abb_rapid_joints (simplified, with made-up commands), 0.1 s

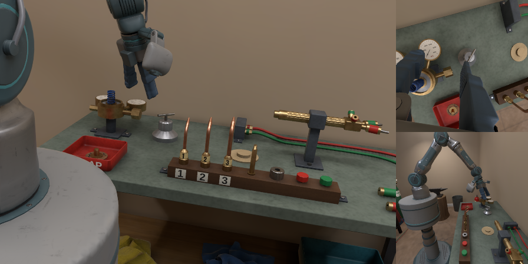R joints 20 36 106 -31 24 -118, 583 -261 133, 20 -30 -93, -82 -57 0, 72. Torso joints 247. Camera -398 -164 404, 91 -22 -36, -20 -98 9
MoveAbsJ [20.4,36.2,105.7,-30.9,23.7,-117.9], v10, fine, tool0;
g_MoveTo 72.3;
Set_torso [246.6];

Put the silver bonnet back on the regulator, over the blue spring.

MoveAbsJ [26.2,40.2,97.3,-8.9,34.1,-143.6], v1000, fine, tool0;
